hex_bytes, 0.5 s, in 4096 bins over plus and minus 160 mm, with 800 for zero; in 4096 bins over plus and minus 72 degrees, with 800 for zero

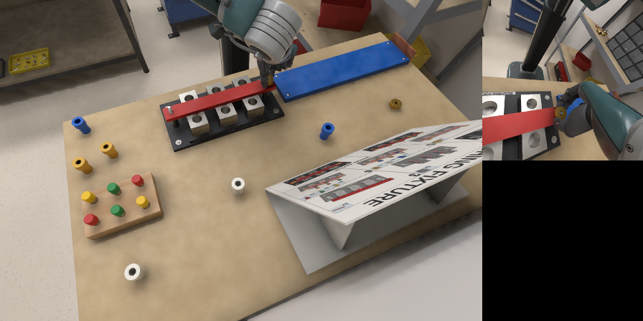R 65 454 466, 0 100 -1, 27 1 96, 22, tips 15 29 124, 23 64 125, 7 66 125, -10 40 60, -21 39 55. Base. Camera 1386, 0 89 46, 100 0 0

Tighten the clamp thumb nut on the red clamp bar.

7F78058057FE802E16ECF8008008008008008008008008008018097F17F280F7DA800800800
